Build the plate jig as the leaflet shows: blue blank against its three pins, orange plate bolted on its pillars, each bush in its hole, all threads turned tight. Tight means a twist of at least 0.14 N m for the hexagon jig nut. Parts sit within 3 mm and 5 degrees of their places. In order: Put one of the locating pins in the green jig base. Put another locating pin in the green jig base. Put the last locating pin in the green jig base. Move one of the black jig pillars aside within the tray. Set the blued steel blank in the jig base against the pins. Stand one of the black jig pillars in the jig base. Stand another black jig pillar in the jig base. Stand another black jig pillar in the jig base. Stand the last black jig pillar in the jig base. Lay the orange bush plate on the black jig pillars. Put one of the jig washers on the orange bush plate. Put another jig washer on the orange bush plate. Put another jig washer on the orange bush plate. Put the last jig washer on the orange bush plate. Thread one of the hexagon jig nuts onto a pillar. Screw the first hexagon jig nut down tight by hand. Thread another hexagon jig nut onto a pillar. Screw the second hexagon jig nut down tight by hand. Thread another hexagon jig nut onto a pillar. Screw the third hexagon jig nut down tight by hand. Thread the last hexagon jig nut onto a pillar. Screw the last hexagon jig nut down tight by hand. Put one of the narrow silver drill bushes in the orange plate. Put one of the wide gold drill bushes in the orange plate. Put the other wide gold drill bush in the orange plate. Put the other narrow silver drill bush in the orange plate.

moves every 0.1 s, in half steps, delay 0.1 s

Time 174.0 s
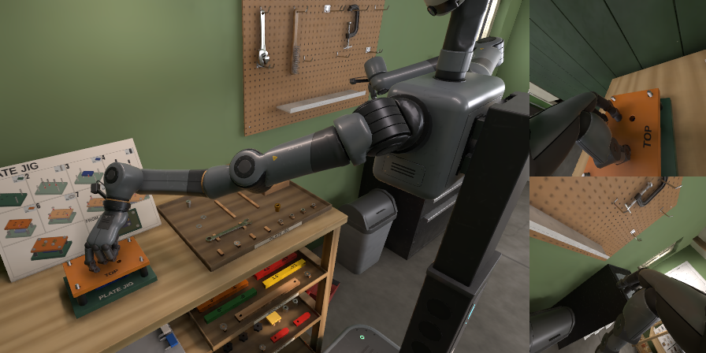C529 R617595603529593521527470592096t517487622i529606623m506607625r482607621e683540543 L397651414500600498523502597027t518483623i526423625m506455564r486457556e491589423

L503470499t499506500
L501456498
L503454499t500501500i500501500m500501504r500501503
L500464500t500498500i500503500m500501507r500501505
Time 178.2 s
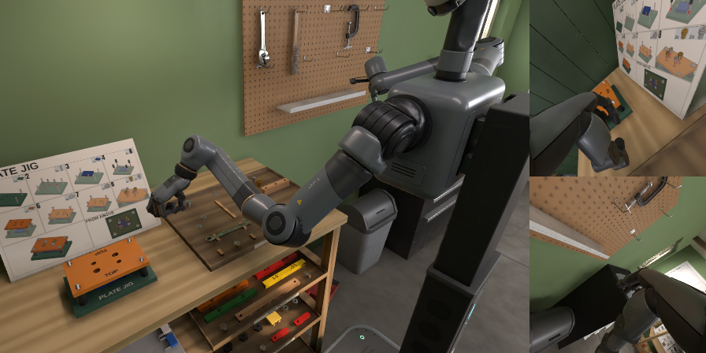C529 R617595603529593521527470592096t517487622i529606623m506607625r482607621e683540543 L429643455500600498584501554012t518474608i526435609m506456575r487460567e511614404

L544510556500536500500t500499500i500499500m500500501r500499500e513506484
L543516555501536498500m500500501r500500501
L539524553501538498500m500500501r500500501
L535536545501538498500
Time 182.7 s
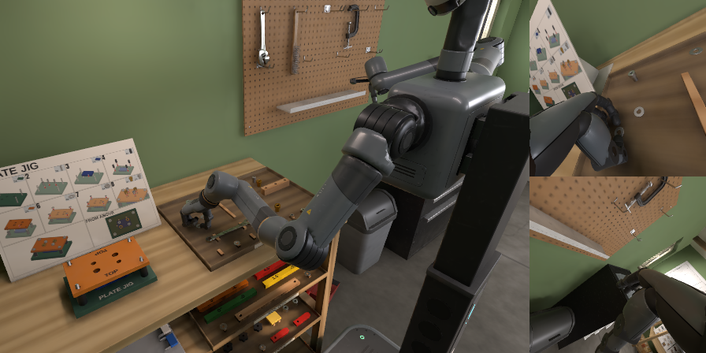C529 R617595603529593521527470592096t517487622i529606623m506607625r482607621e683540543 L444669473500600500595500468006t518469607i525438609m506456575r487460567e518616390

Li500504500
Lt500503500i500501500
L500504500t500500499i500502499m500500498r500500498
Lt500499499m500500497r500500497
Lt500497499i500504499m500500497r500500497
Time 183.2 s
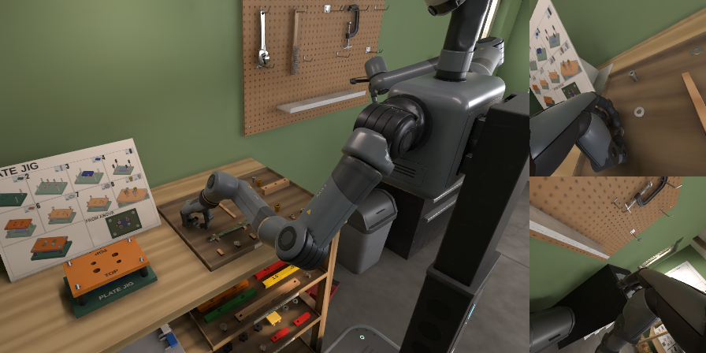C529 R617595603529593521527470592096t517487622i529606623m506607625r482607621e683540543 L444669473500600500595500468005t517470607i525440608m506456575r487460566e518616390

Lm500500497r500500497
Lm500500497r500500497
L501502498t501496499m500500497r500500497
Lm500500497r500500497
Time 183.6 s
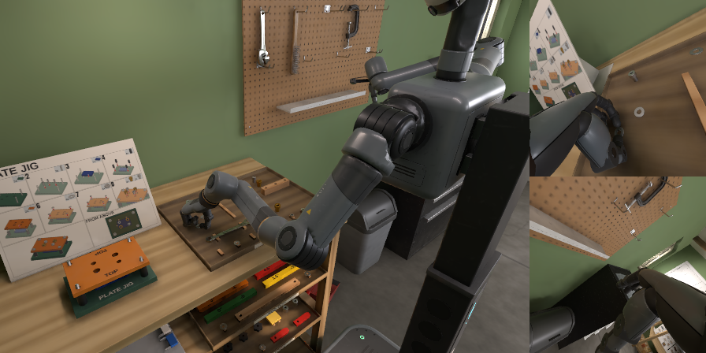C529 R617595603529593521527470592096t517487622i529606623m506607625r482607621e683540543 L444669473500600500595500468005t517470607i525441609m506456570r487460562e518616390

L500498500
L500492500t500496499m500500497r500499498
L500484500
L500476500
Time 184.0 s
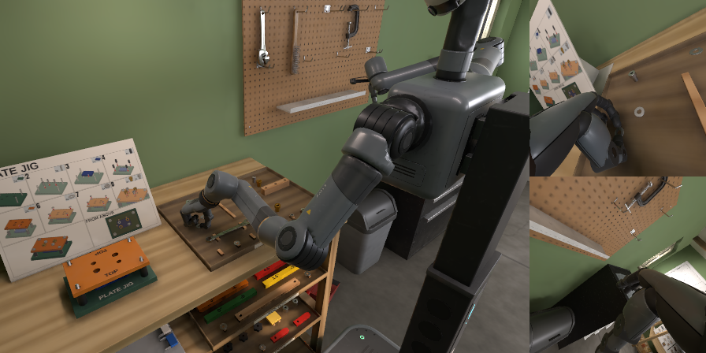C529 R617595603529593521527470592096t517487622i529606623m506607625r482607621e683540543 L444669473500600500595500468005t517469607i525441609m506456567r487459559e518616390

L500466500
L498452499
L497440493
L490434479500502500500
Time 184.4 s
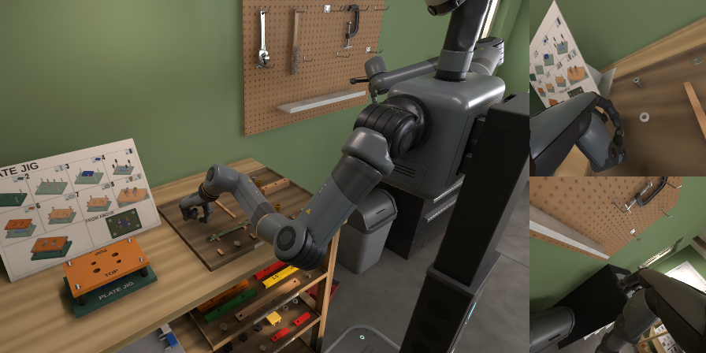C529 R617595603529593521527470592096t517487622i529606623m506607625r482607621e683540543 L444662473500600500595500468005t517469608i525441609m506456566r487459558e517614389

L480436458500500500500
L469448431500496500500
L461464414500492500500e500470450
L457480406500492500500
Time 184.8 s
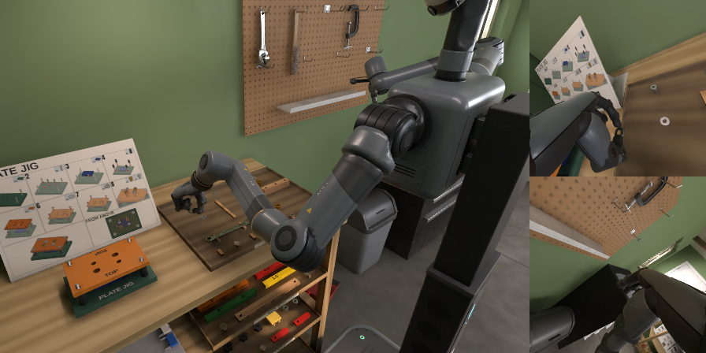C529 R617595603529593521527470592096t517487622i529606623m506607625r482607621e683540543 L440649464500600500595500469005t517469608i525441609m506456566r487459558e515610382

L455488402498492499500
L454492400498490499500
L453492401499490502500
L455494402499492502500
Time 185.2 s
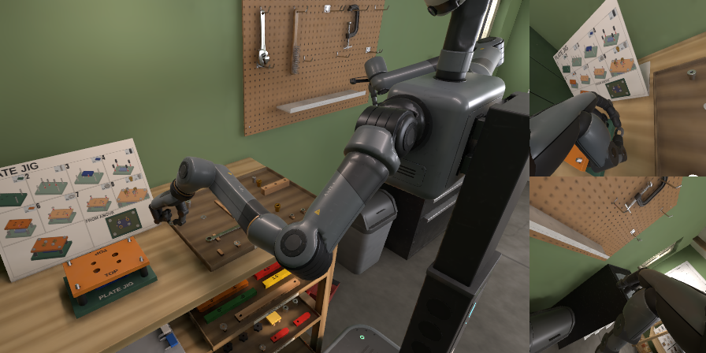C529 R617595603529593521527470592096t517487622i529606623m506607625r482607621e683540543 L430646444500600500597500475005t517469608i525441609m506456566r487459558e517605372

L457494406499492502500
L462496417497490501500
L467498430498490499500e498482484
L475502445500490500500
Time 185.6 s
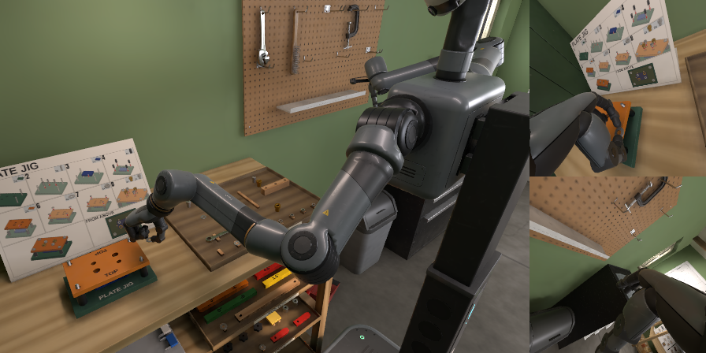C529 R617595603529593521527470592096t517487622i529606623m506607625r482607621e683540543 L420645424500600499598500481005t517469608i525441609m506456566r487459558e519601367

L480504458499492502500
L487508469
L492512480
L496512492
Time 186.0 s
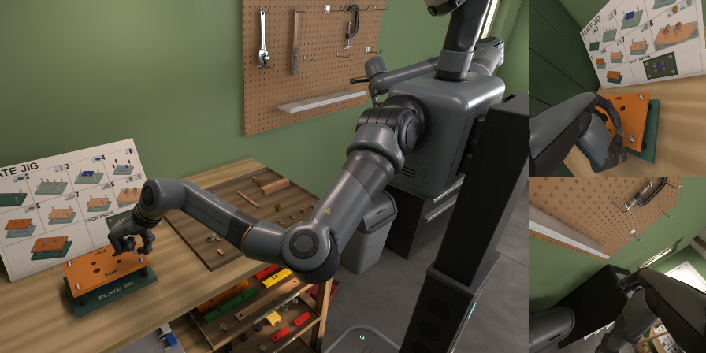C529 R617595603529593521527470592096t517487622i529606623m506607625r482607621e683540543 L416646414500600498599500487005t517469608i525441609m506456566r487459558e519599365

L498510499
L502506501
L502504501
hold
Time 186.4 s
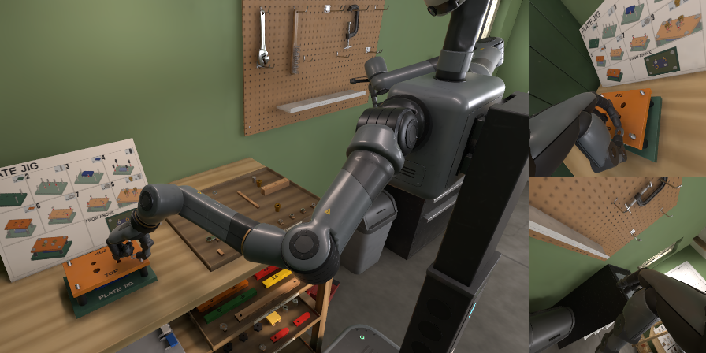C529 R617595603529593521527470592096t517487622i529606623m506607625r482607621e683540543 L415648413500600498599500487005t517469608i525441609m506456566r487459558e519600366

hold
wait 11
L502502504
L506506506
L507506507
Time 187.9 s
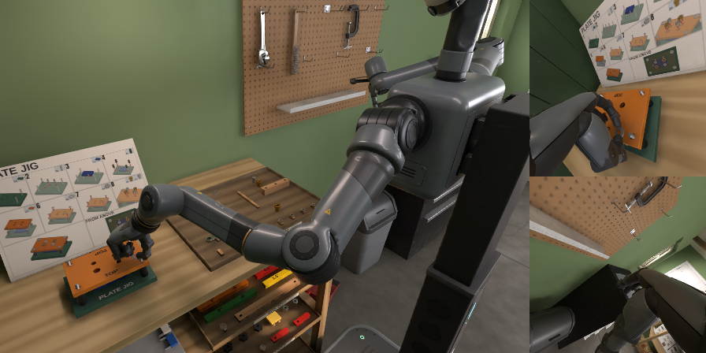C529 R617595603529593521527470592096t517487622i529606623m506607625r482607621e683540543 L416648413499600498599500487005t517469608i525441609m506456566r487459558e519600366

L507506507
L506506506
L506506506
L504504505
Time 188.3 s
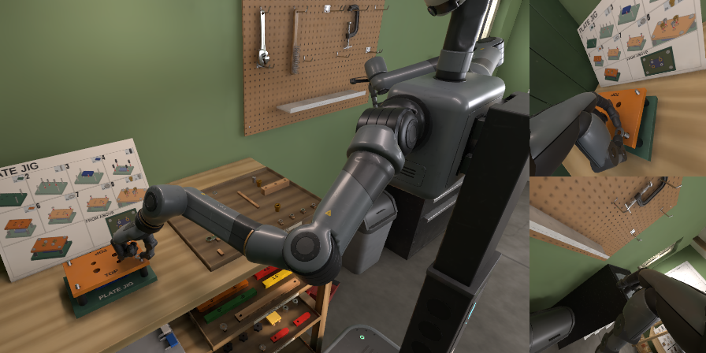C529 R617595603529593521527470592096t517487622i529606623m506607625r482607621e683540543 L417650415499600498599500487005t517469608i525441609m506456566r487459558e520601366

L502502504
L502504501
L502508501
L500510500
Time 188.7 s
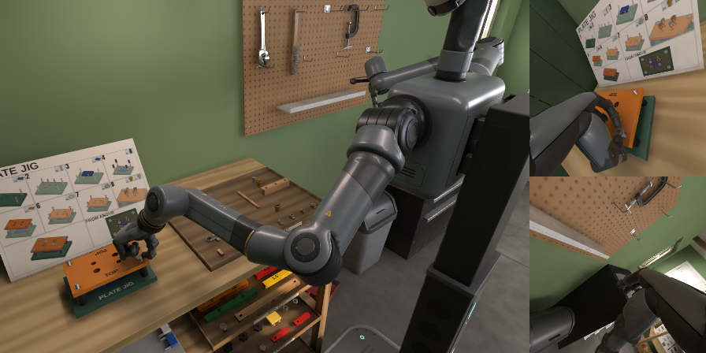C529 R617595603529593521527470592096t517487622i529606623m506607625r482607621e683540543 L418650416499600498599500487005t517469608i525441609m506456566r487459558e520601366

L500510500
L500510500
L500510500
L500508500t502496499i500504498m500499499r500499500
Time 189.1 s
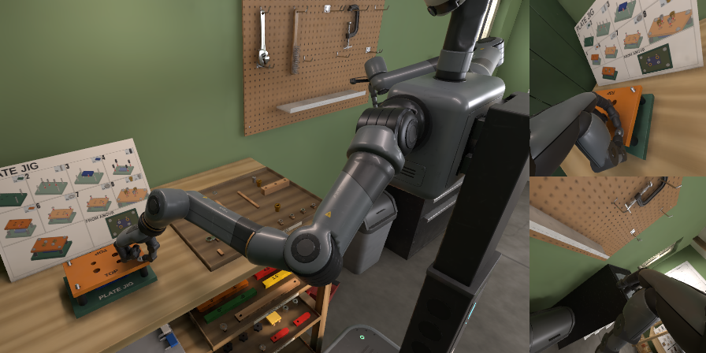C529 R617595603529593521527470592096t517487622i529606623m506607625r482607621e683540543 L418653416499600498599500487005t517469608i525441609m506456566r487459558e520602367

L500506500
L500504500
L500500500
hold
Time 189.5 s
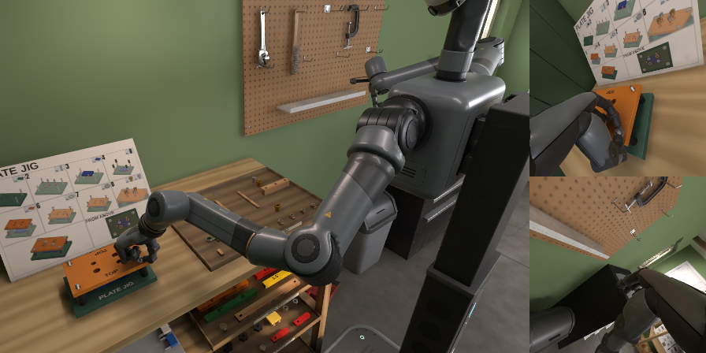C529 R618595603529593521527470592096t517487622i529606623m506607625r482607621e683540543 L418653416499600498599501487005t518469608i525441609m506455565r487458558e520602367

hold
hold
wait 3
Lt501497499i500503498
Lt500499500i500501500
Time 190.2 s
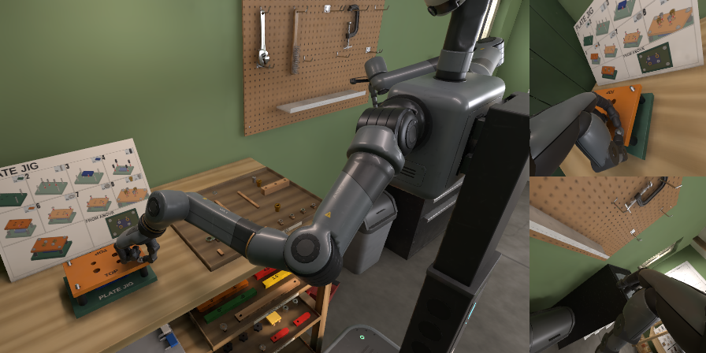C529 R617595603529593521527470592096t517487622i529606623m506607625r482607621e683540543 L418653416499600498599500487005t518469608i525441609m506455565r487458558e520602367

Lt500501500i500499500
Lt500502500i500498500
L500500500t500503500i500497500
Lt500503500i500497500
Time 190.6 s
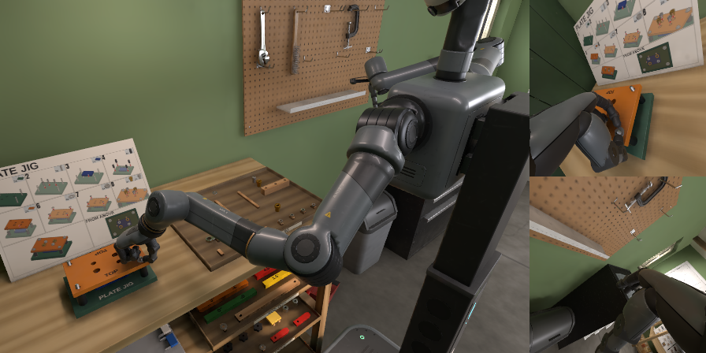C529 R617595603529593521527470592096t517487622i529606623m506607625r482607621e683540543 L418653416499600498599500487006t518470608i525440609m506455565r487458558e520602367

Lt500506501i501494500m500500502r500500501
Lt500504500m500501505r500501504
Lm500500506r500502506
Lm500500506r500501506
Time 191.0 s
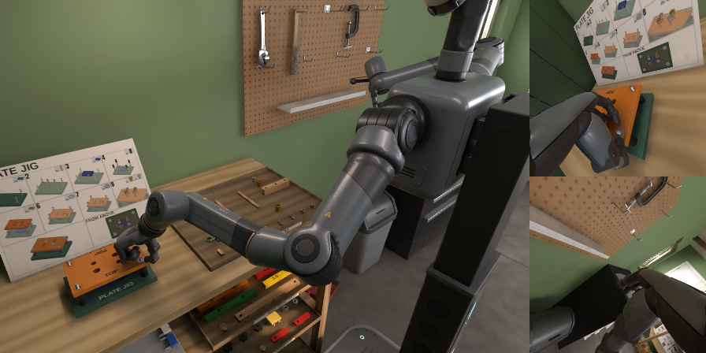C529 R617595603529593521527470592096t517487622i529606623m506607625r482607621e683540543 L417653416499600498599500487014t518475608i526434609m506456567r487458560e520602367

Lt499499500m500500505r500501504
hold
Lt500499500r500500501
Lm500500501r500500501
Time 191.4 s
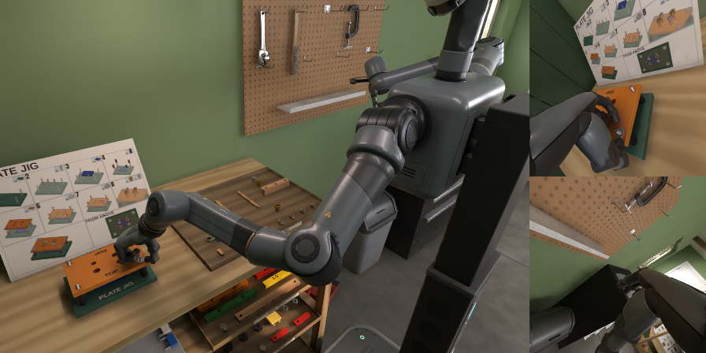C529 R617595603529593521527470592096t517487622i529606623m506607625r482607621e683540543 L417653416499600498599500487014t517475608i526433609m506456574r487460566e520602367

hold
L500496500t500498500i500501500
L500482500t500498499i500503499m500500499r500500499
L502464504t500499500i500501500m500501500r500499500
L508452520t500498499i500502499r500500499
L517450540t500500501i500499500m500500501r500500501
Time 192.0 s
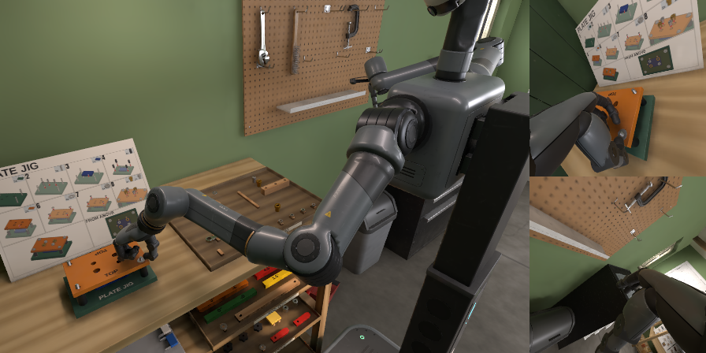C529 R617595603529593521527470592096t517487622i529606623m506607625r482607621e683540543 L418650416499600498599500487011t517473607i526435609m506456574r487460566e520601366

L526464565501504498500
L533482587501508498500t500501500
L537498597500510500500
L538502598500508500500
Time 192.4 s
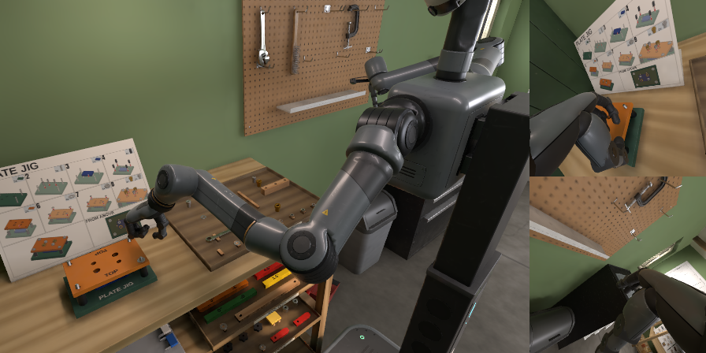C529 R617595603529593521527470592096t517487622i529606623m506607625r482607621e683540543 L423642429500600499599500484011t517473608i526434609m506456575r487460567e518602369

L538506598501508498500
L538506598501510498500
L538506598500510500500e481514540
L538508595500508500500e481512543
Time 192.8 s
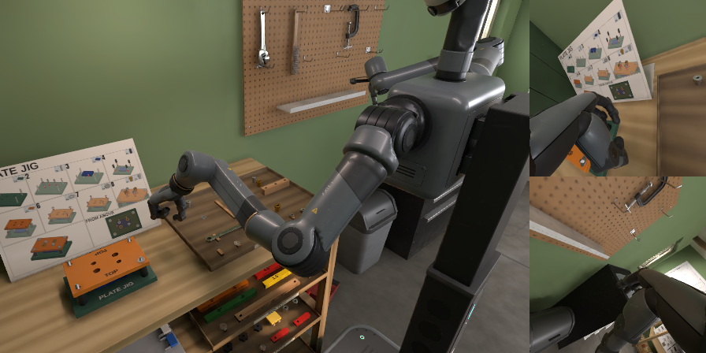C529 R617595603529593521527470592096t517487622i529606623m506607625r482607621e683540543 L431643450500600499597500477012t517473607i526434609m506456575r487460567e515606377

L538508598501508498500
L538510598501510498500
L536520594501510498500
L534534585503508499500
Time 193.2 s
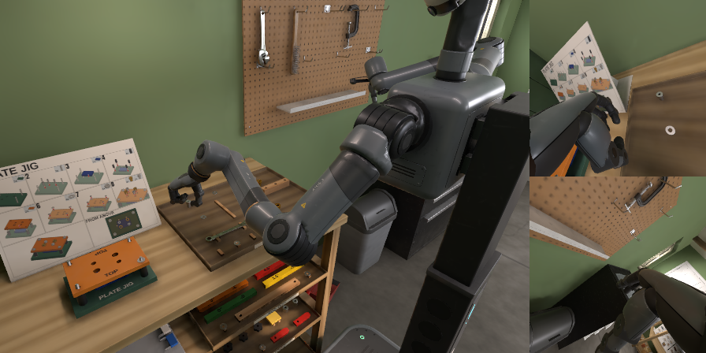C529 R617595603529593522527470592096t517487622i529606623m506607625r482607621e683540543 L440645471500600499596500471012t517473607i526434609m506456575r487460567e511609387

L526546565502508501500
L517556543502508501500
L508556520503510499500
L504550505501510498500
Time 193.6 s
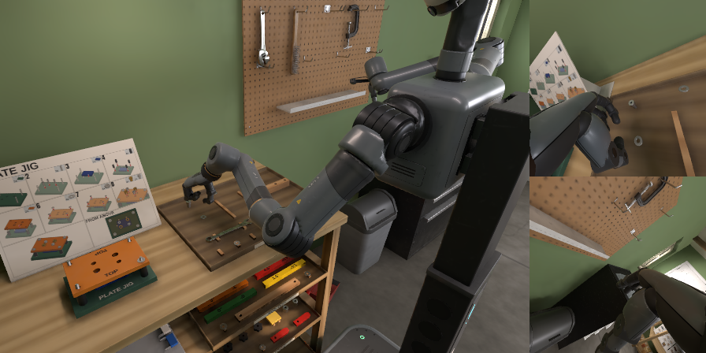C529 R617595603529593521527470592096t517487622i529606623m506607625r482607621e683540543 L446654486500600499594500465012t517473607i526434609m506456575r487460567e511613397

L499538497500508500500
L498528499502508501500
L500520500
L500514500
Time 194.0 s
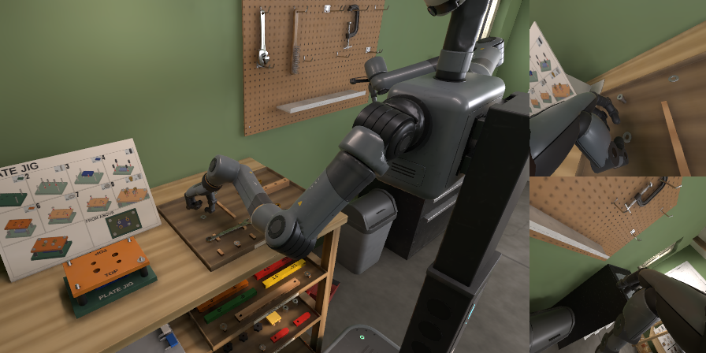C529 R617595603529593521527470592096t517487622i529606623m506607625r482607621e683540543 L446662486500600500591500459012t517473607i526434609m506456575r487460567e513614397

L500508500500500500500
hold
L500500500
hold
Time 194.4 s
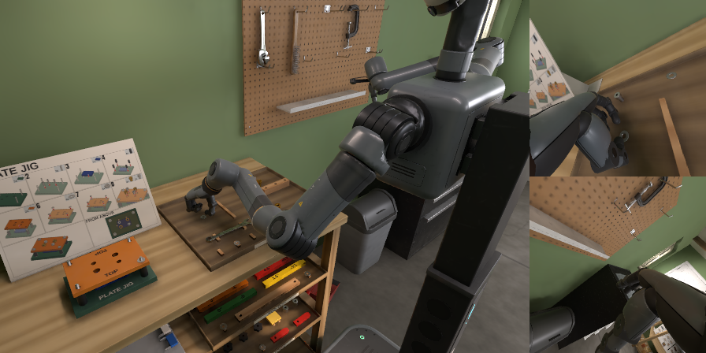C529 R617595603529593521527470592096t517487622i529606623m506607625r482607621e683540543 L446665486500600500591500458012t517473607i526434609m506456575r487460567e513615397

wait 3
L500502500
L500508500
L500512500499500502500
L501512498
L501510498499500502500
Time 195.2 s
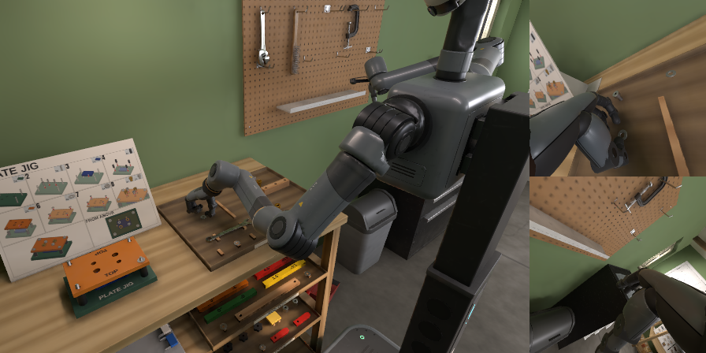C529 R617595603529593521527470592096t517487622i529606623m506607625r482607621e683540543 L446666486500600500591500458012t517473607i526434609m506456575r487460567e514615397

L498510499
L498512499
L500510500
L500506500
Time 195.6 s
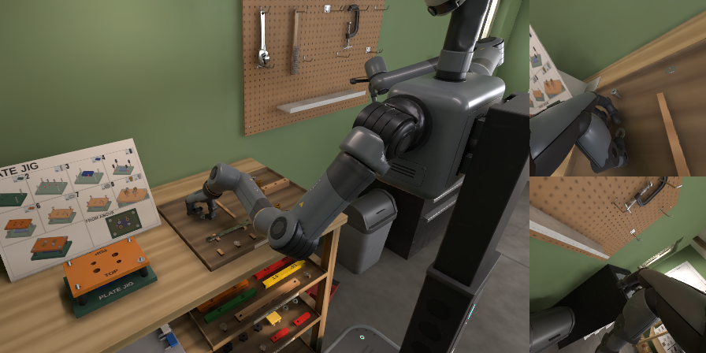C529 R617595603529593521527470592096t517487622i529606623m506607625r482607621e683540543 L446669486499600499591501458012t517473607i526434609m506456575r487460567e514615397

L500506500
L500506500
L500500500
Li500500501
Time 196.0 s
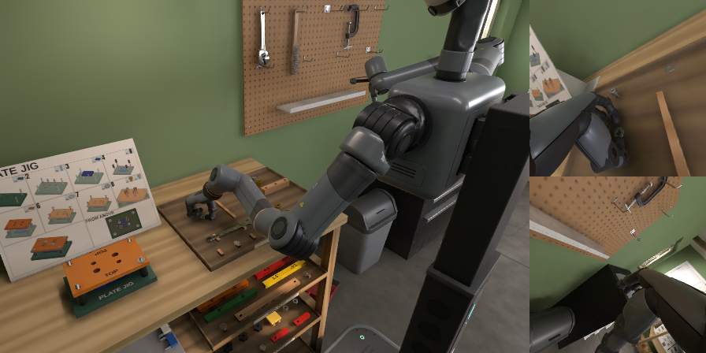C529 R618595603529593521527470592096t517487622i529606623m506607625r482607621e683540543 L446669486499600499591501458012t517473607i526434608m506456575r487460567e514616398

L500500500
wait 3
Li500501500
Lt500495501i500505500
hold
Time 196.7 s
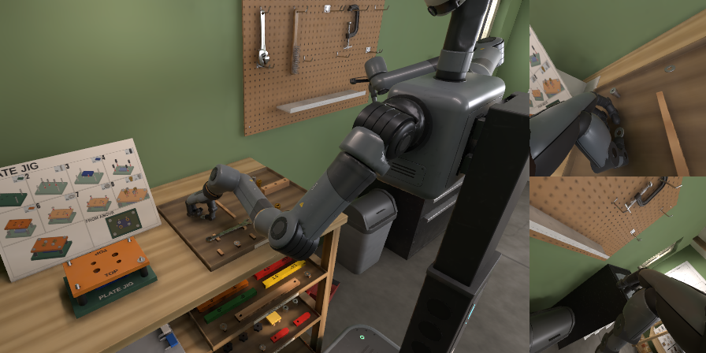C529 R617595603529593521527470592096t517487622i529606623m506607625r482607621e683540543 L446669486499600499591501458011t517473607i526435609m506456575r487460567e514616398

Lt500496500i500505500
Li500505500
Li500505500
Lt500502499i500501499m500500499r500500499
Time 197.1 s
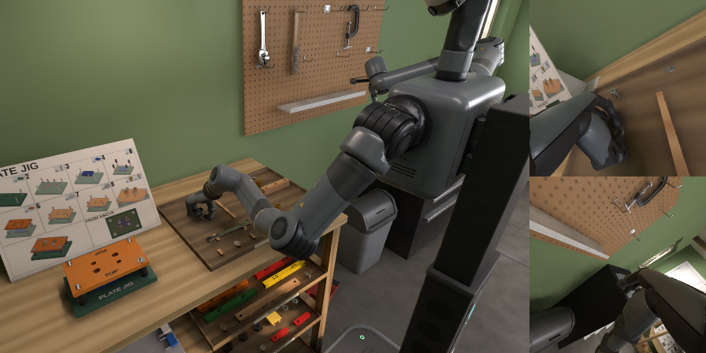C529 R617595603529593521527470592096t517487622i529606623m506607625r482607621e683540543 L446669486499600499591501458004t517469608i525440610m506456575r487460567e514616398

Lt501499498i500503497m500500497r500500497
Lt501498498i500502498
L500502500t501496499i500503499m500500497r500500497
Lm500500497r500500497
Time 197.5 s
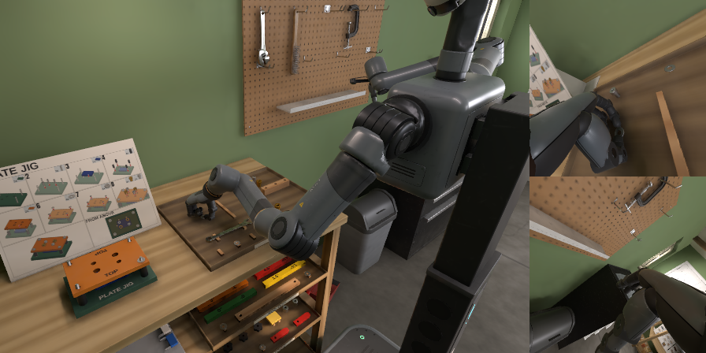C529 R617595603529593521527470592096t517487622i529606623m506607625r482607621e683540543 L446669486499600499591501458005t517470607i525441608m506456572r487460564e514616398

Lt500496499i500504499m500500497r500500497
Lm500500497r500500497
L500500500
L500496500t501497499m500500497r500499498
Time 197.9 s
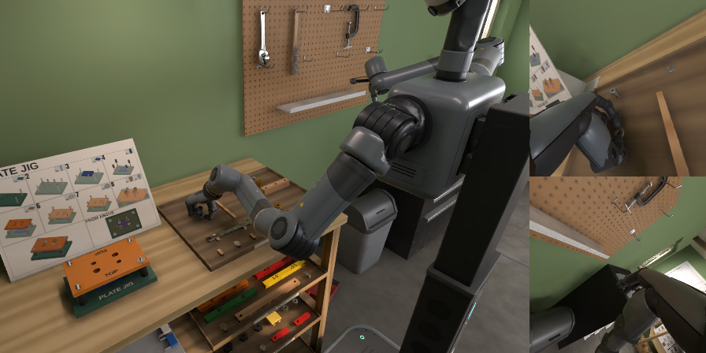C529 R617595603529593521527470592096t517487622i529606623m506607625r482607621e683540543 L446669486499600499591501458005t517470607i525441609m506456569r487460560e514616398

L500490500
L500480500
L500472500t501496499m500499498r500499499
L498460499
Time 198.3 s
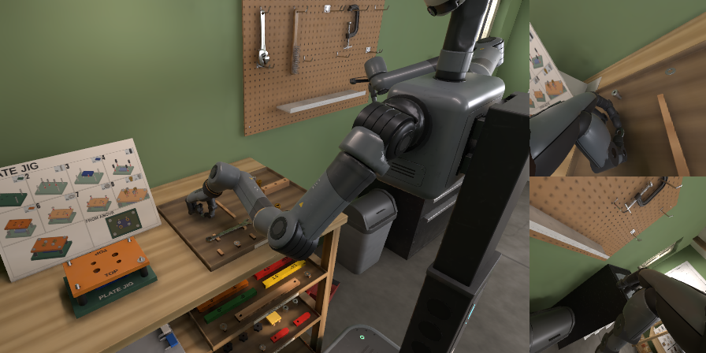C529 R617595603529593521527470592096t517487622i529606623m506607625r482607621e683540543 L446667486499600499591501458005t517470607i525441609m506456566r487459559e514615397

L498448496
L492440487
L479438474
L462444453500498500500
